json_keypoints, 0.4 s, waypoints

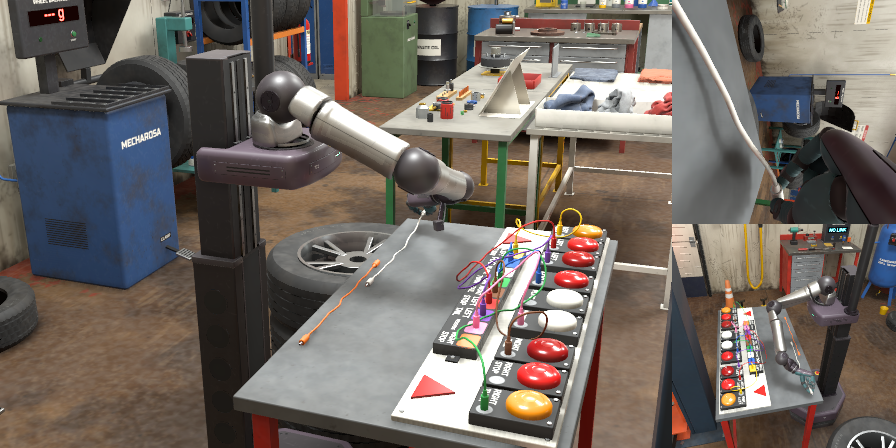R 260 457 40, -10 76 -64, -99 -2 14, 0, tips 12 35 124, 16 57 126, 6 44 63, -10 41 57, -22 41 51. Base. Camera 877 -1640 764, -37 87 -33, 92 38 -2
{"arm": {"points": [271.9, 365.5, 117.1, 269.7, 457.1, 39.0, 249.6, 456.8, 41.8], "thumb": [12.1, 35.4, 124.0], "index": [16.4, 57.3, 125.5], "middle": [6.5, 44.1, 63.4], "ring": [-9.8, 41.5, 56.5], "little": [-21.7, 41.0, 51.3]}, "base": [0.0, 0.0, 0.000]}

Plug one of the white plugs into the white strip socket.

{"arm": {"points": [297.4, 342.1, 147.3, 293.9, 425.6, 60.6, 274.3, 421.9, 60.2], "thumb": [15.4, 47.1, 120.7], "index": [17.5, 46.9, 122.3], "middle": [6.5, 45.1, 62.7], "ring": [-9.8, 42.4, 55.7], "little": [-21.3, 41.1, 51.0]}, "base": [-0.9, 0.3, 0.000]}
